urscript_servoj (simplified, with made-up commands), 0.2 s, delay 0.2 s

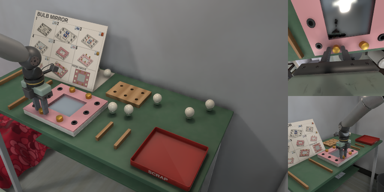R joints -69 39 -56 117 44 49 170, 448 186 47, 0 0 -100, -6 -100 0, 35. Torso joints 415. Base. Camera -82 -535 702, 72 37 -58, 48 -88 3
servoj([-1.1993, 0.6823, -0.9833, 2.0347, 0.7756, 0.8529, 2.9701])
rq_move(174)
set_torso([0.415])
set_base([0.000, 0.000, 0.0000])

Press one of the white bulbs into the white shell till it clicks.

servoj([-1.2338, 0.6808, -1.0327, 2.0300, 0.7747, 0.8869, 2.9690])
